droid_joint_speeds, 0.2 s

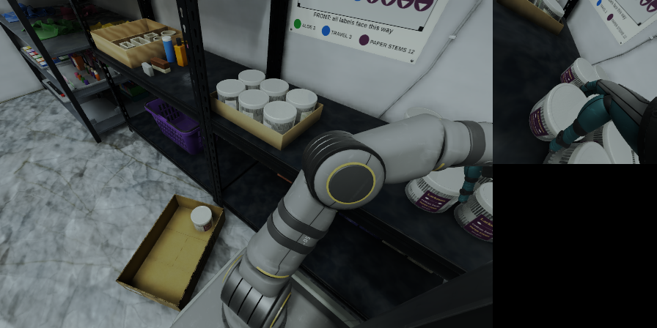R joints 86 27 -59 72 60 92 -89, -113 -419 616, 0 0 -100, 63 -77 0, 81, tips 12 -14 102, 17 93 101, 3 88 106. Torso joints 16. Base. Head -48 47. Camera -7 99 988, 46 -51 -73, -74 -67 0

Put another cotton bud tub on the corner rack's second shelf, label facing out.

[0.01, 0.01, 0.00, -0.02, 0.00, 0.01, 0.00, 0.00, 0.000, -0.023, -0.007, 0.000, 0.015, -0.005, 0.000, 0.017, -0.006, 0.000, 0.000, 0.000, 0.00, 0.00, 0.00]
